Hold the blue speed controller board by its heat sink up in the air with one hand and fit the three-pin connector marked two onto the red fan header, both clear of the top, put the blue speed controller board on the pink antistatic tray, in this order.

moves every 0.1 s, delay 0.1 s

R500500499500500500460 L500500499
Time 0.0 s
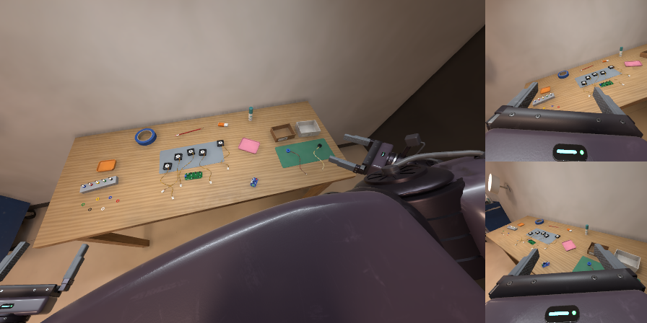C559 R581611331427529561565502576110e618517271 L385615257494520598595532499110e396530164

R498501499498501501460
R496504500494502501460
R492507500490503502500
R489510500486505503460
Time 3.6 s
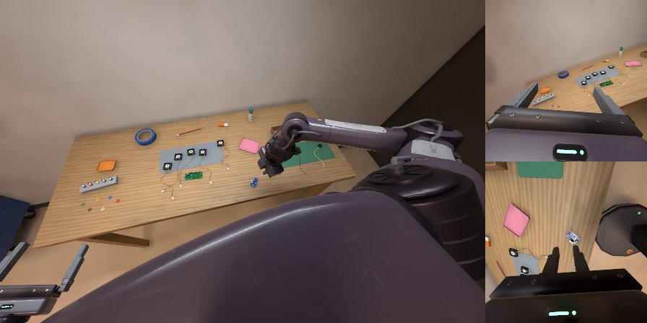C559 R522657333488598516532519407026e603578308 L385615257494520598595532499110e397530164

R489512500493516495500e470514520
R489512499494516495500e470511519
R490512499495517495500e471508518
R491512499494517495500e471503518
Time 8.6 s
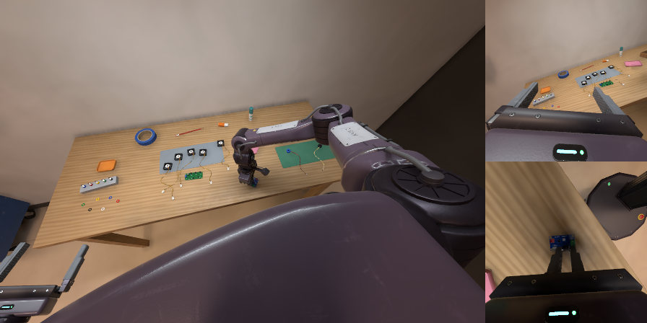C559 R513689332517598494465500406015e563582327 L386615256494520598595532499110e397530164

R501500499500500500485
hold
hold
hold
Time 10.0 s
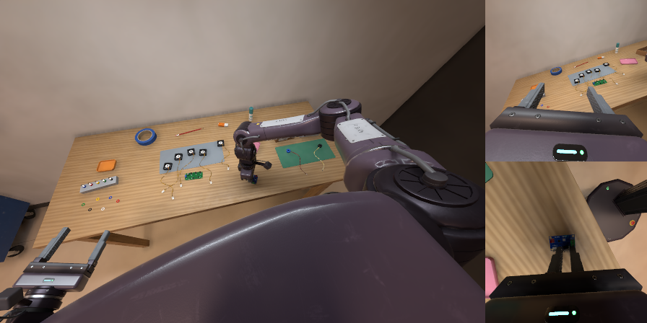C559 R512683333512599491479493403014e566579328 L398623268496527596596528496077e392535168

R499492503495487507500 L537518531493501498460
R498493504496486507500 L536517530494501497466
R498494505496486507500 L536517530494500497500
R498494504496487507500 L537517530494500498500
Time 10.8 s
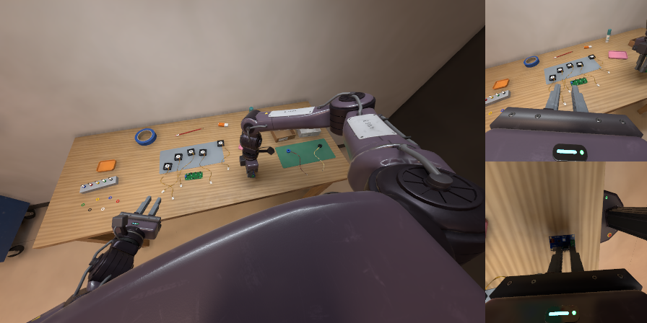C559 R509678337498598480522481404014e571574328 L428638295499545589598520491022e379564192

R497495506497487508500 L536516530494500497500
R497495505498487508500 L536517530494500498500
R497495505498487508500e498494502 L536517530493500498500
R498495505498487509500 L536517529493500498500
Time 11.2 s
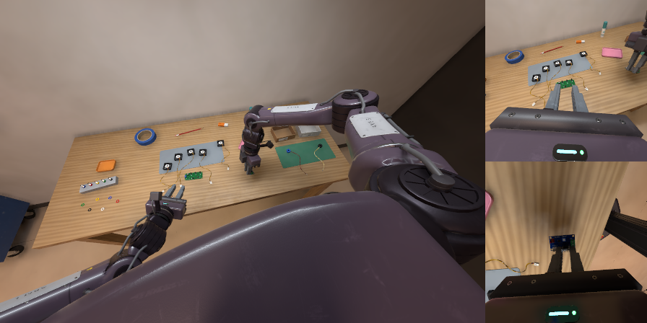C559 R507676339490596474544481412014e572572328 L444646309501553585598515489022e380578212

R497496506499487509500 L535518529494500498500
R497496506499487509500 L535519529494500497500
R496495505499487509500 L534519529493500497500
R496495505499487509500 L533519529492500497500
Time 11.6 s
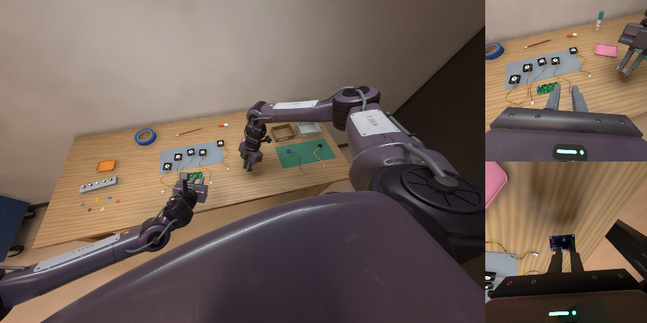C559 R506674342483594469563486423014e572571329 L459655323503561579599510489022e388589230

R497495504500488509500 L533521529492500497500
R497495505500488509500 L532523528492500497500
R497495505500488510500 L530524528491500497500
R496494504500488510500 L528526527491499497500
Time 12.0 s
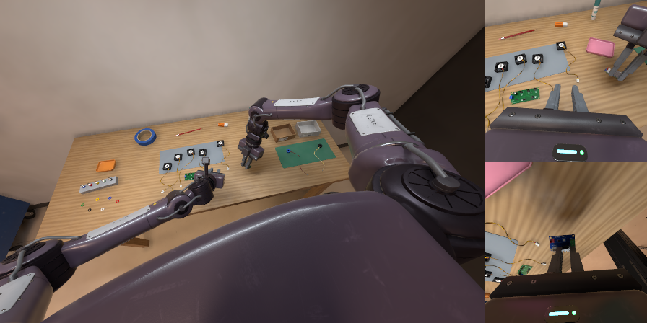C559 R504672345476591465577496437014e571570329 L473665337505570571599505488022e400598242

R497494503501489508500 L522526522493499497500
R497495502501491507500 L516524516495500498500
R498496501500494505500 L508519511
R498497500500496503500 L503514506
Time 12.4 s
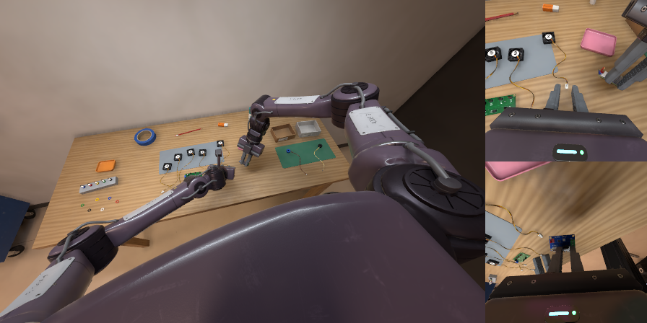C559 R503670347471587461586506449014e570569329 L482676346507576564599500489022e415604250

R498498499501498502500 L501508502
hold
R500499498500500500500
hold
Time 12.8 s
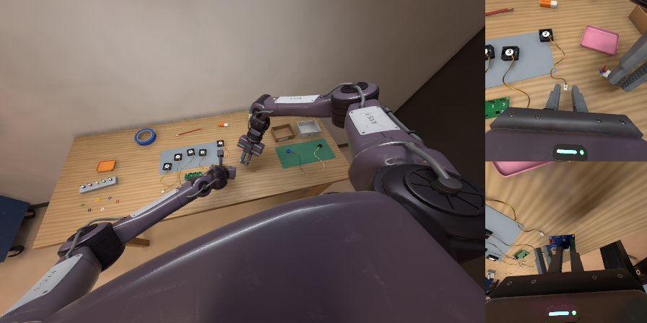C559 R503670347470587461587509452014e570569330 L482679348507576564599500489022e418605252

L499499499
hold
R499499498 L499498498
L498498498
hold
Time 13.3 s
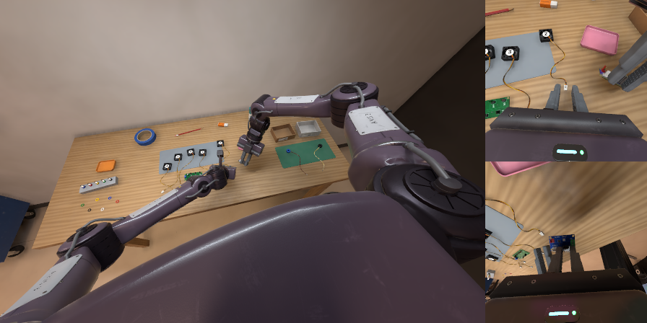C559 R502670347470587461587508452014e570569330 L482679347507576564599500489022e418605252

hold
hold
L501503501
L501507503
L501511505
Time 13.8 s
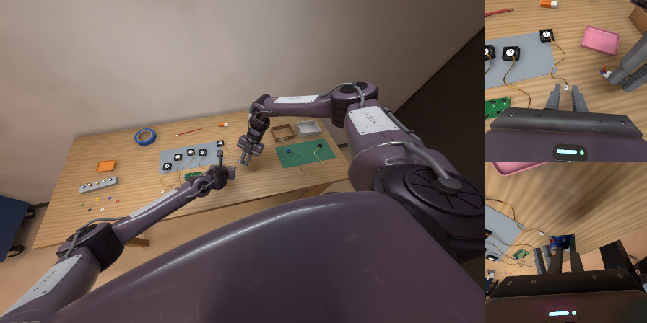C559 R502670347470587461587508452014e570569330 L482679348507576564599500489022e418605252

L501514506499500500500
L502513506
L501510505
R499498498 L500508503
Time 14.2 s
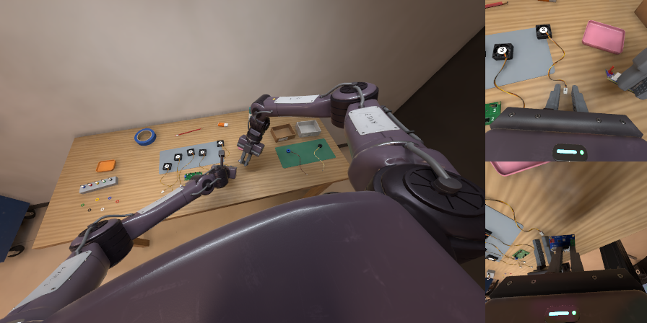C559 R502670347470587461587508452014e570569330 L483685351507577563599500489022e423606255

L499506501
hold
hold
L499499499500500500478
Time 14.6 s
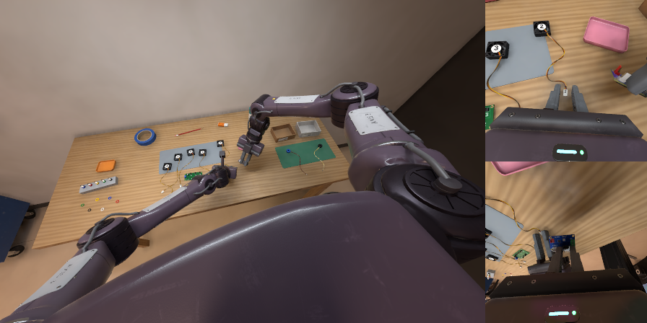C559 R502670347470587461587508452014e570569330 L483688352507577563599500489022e425606256

hold
hold
hold
hold
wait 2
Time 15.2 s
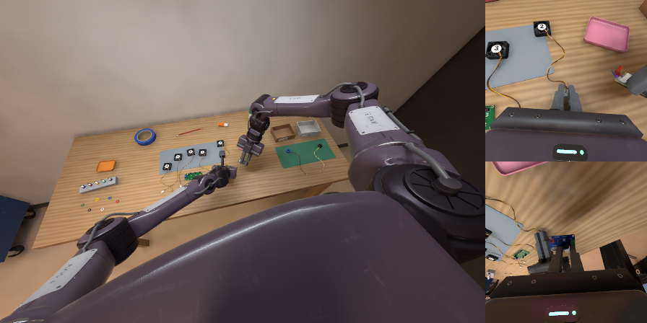C559 R502670347470587461587508452014e570569330 L483688352507577563599500489007e425606256

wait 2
R499499500500497503500 L499489499501500499500
R498499501501494506500 L497478499501502498500
R497499503502490509500 L496471501502506495500
R496498504502488511500 L497469503503510492500
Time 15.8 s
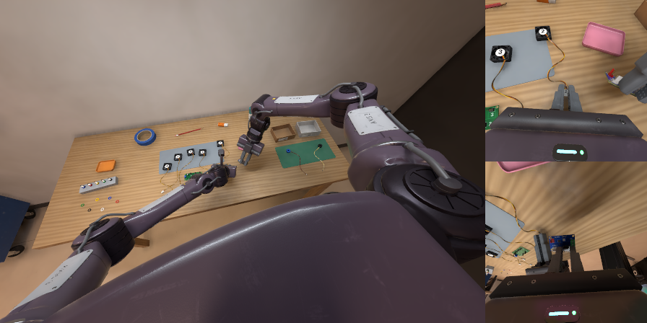C559 R502670347468586460589512456014e569569330 L482684352509576564599499488008e422605255

R495498505502487512500 L498469506504512490500
R496498505502487512500 L500472506505512489500
R496498504503487513500 L502474507505512489500
R496498505504487514500 L503475508505512490500
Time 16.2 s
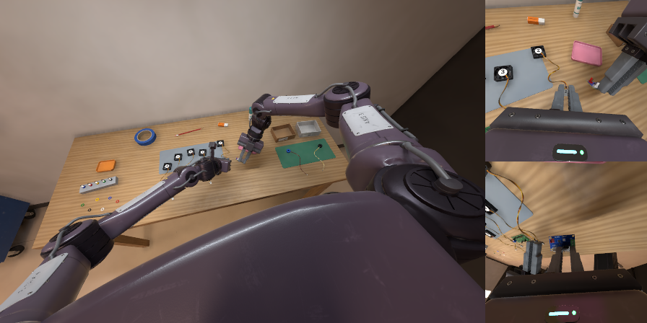C559 R500670350462580455592529474014e566569330 L482671355529570565595487471008e413601253

R496498504504488513500 L504478508505512490500
R496498505504488513500 L505480509505512490500
R496498504504488514500 L506484509505512489500
R496498504504489514500 L508487509506512489500
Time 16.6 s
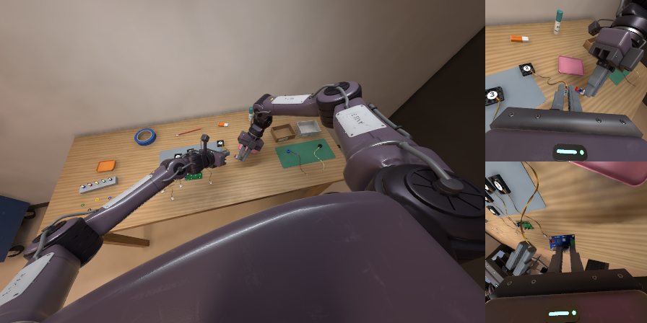C559 R498669353455574451587549494014e561570331 L484661359551559563585476453008e409598254

R496499504504489514500 L509491508506512490500
R496499504504489514500 L509494506506511490500
R496498503504491512500 L509499504506510491500
R497498502504493510500 L508502504505508492500
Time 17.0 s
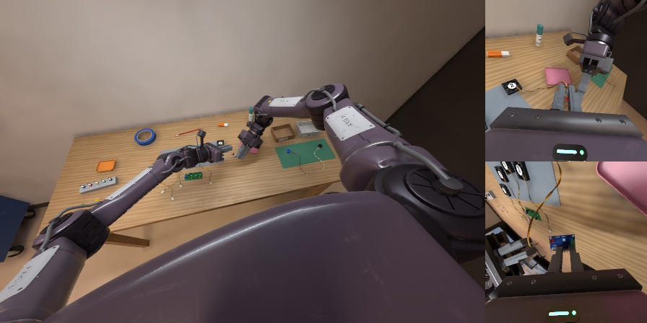C559 R497669355448566446572568513014e555572331 L488658363572542555569468435008e415597259

R498498501503495508500 L508505502503504495500
R499499499502497505500 L508508500501502498500
R499499498 L505506499
R500498498501500501500
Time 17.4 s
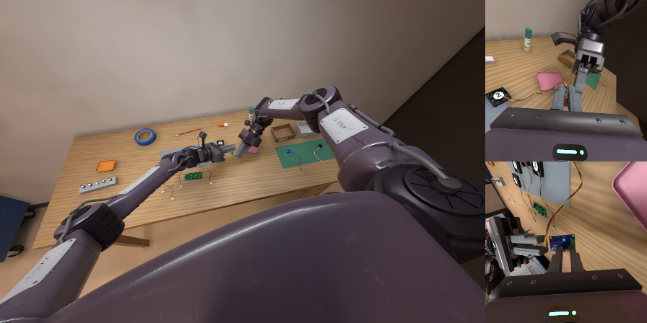C560 R496669357445562445564574520014e554573330 L491660365578536552563466430008e420598262

R499498498
R499499498500500500500
hold
hold
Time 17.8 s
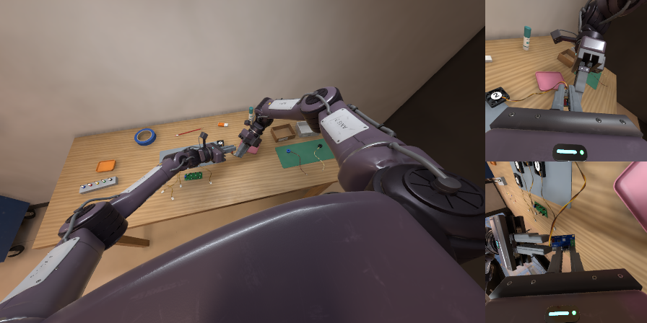C559 R496669357444562445563575520014e554573330 L492661365578536552563466430008e421598262

hold
R501498498
hold
L501498497
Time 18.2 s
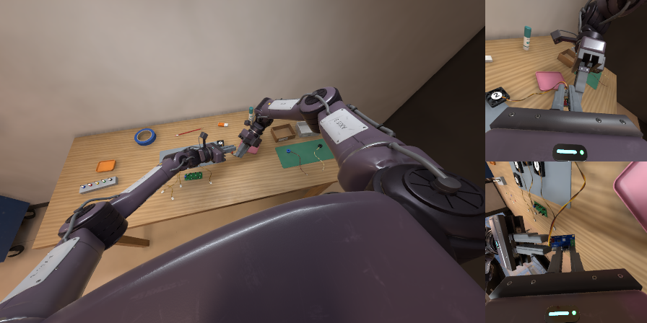C559 R496669357444562445563575520014e554573330 L492661365578536552563466430008e421598262

hold
hold
hold
L499499499503499497500
L499500498506499495500
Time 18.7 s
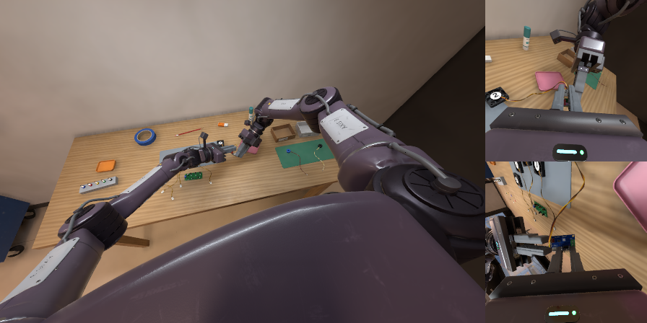C559 R496669357444562445563575520014e554573330 L492661365578536552563466430008e421598262

L499500497506499495500
L499499497506498495500
L499500497506498495500
L498500497504499497500
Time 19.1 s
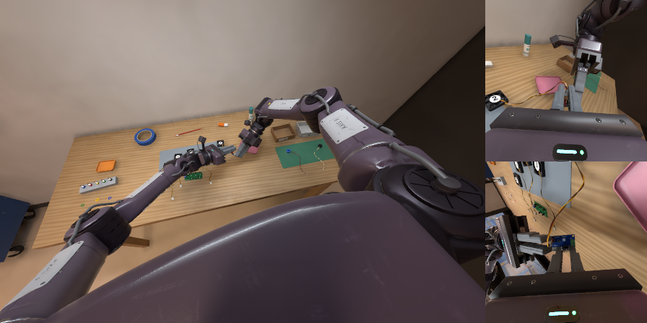C559 R496669357444562445563575520014e554573330 L492661365579526556562468428008e422601260

L499499498
L499499498501500499500
hold
L500499498500500500500
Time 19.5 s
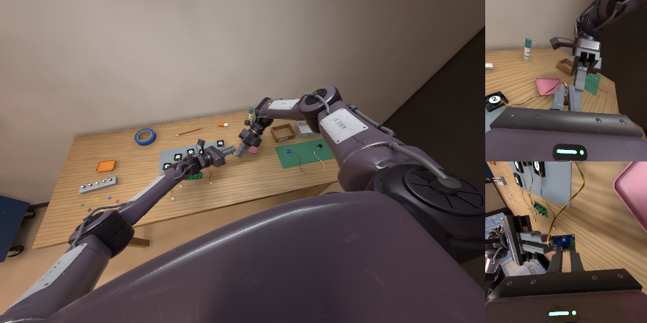C559 R496669357444562445563575520014e554573330 L491661364579521558561468428008e423602259

hold
hold
L499499498499500500500
L498500498498499500500
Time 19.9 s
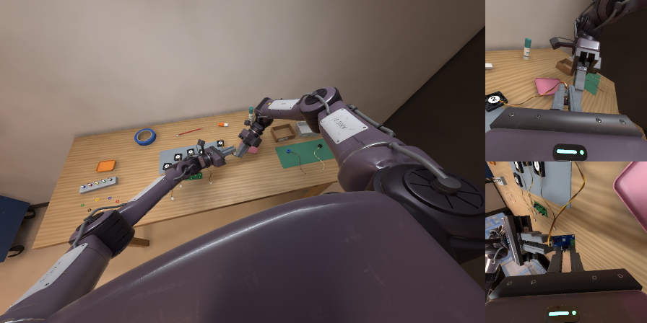C559 R496669357444562445563575520014e554573330 L492661364579521558561468428008e423602259

L498500497
L498500496
L498500496
L498501496
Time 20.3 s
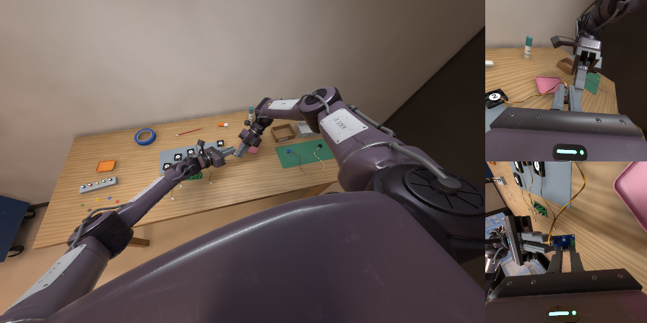C559 R496669357444562445563575520014e554573330 L491662364578522558562467429008e423603258

L498501496
R500498499
hold
hold
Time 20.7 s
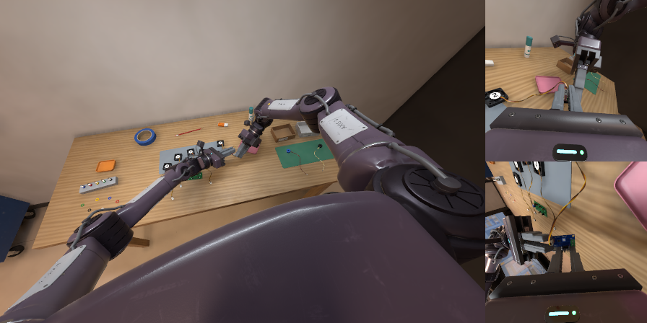C559 R496669356445562445563575520014e553573330 L491662363578522558562467429008e423603258

L500498499
L501497501
L502495502
L502495501
hold
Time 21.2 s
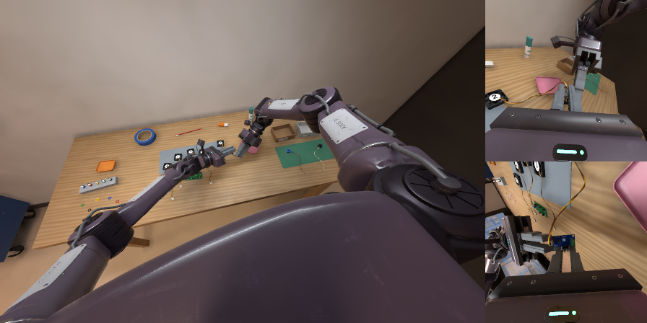C559 R496669357444562445563575520014e554573330 L491661364578522558562467429008e423602259

L501498499
hold
hold
L498499498
L497499497
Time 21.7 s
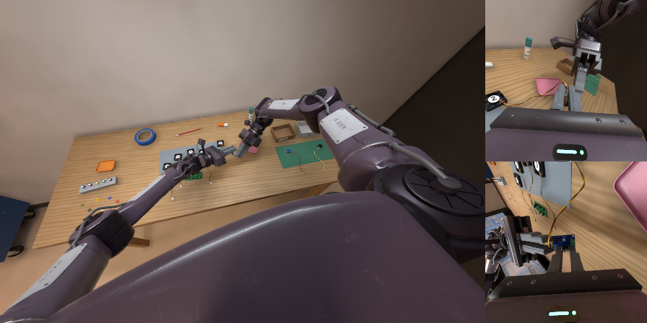C559 R496669357444562445563575520014e554573330 L492661365579522558562467429008e423602259

L497500496
hold
L499500497
L498500496
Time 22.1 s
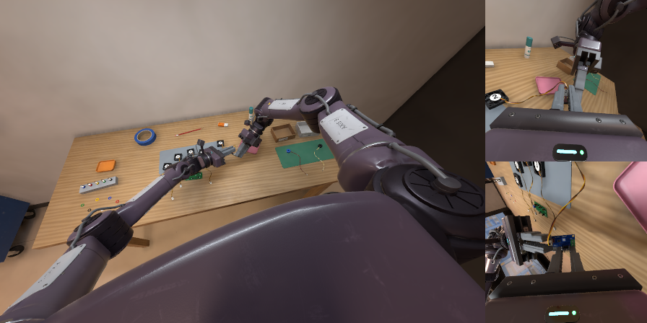C559 R496669357444562445563575520014e554573330 L491661364578522558562467429008e423602258

L497501496
L497501496
hold
L498500497
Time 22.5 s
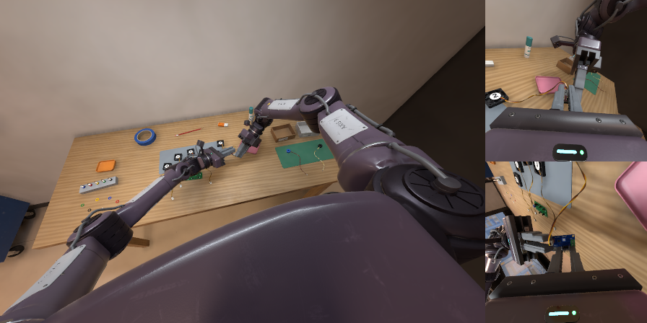C559 R495669356445562445563575521014e553573330 L491662363579522558562467429008e422603258

L498500497
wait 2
L499498499
L500497501
L501496502
L502496501
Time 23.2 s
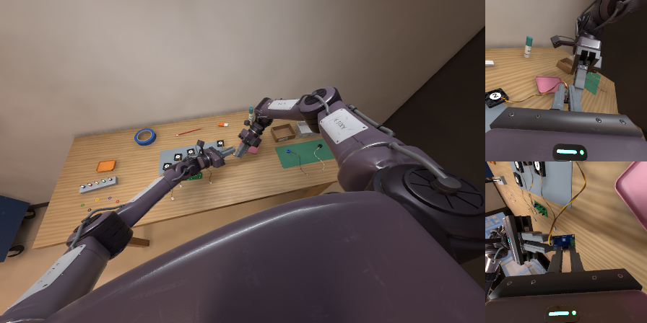C559 R496669357444562445563575520014e554573330 L491662364579522558562467429008e423602258

L501497500
hold
L500498498
hold
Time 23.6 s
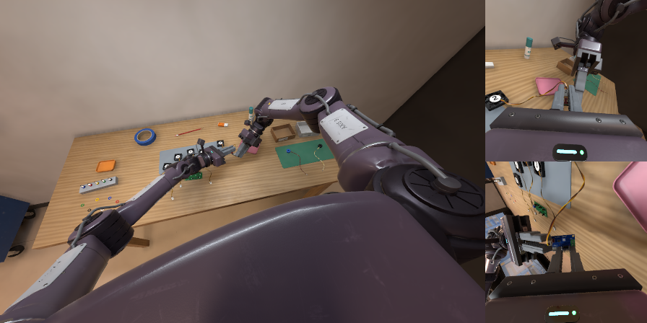C559 R496669357444562445563575520014e554573330 L491661365579522558562467429008e423602259

hold
L499500498
L499501497501501501500
L499500496
L499499497500500500500
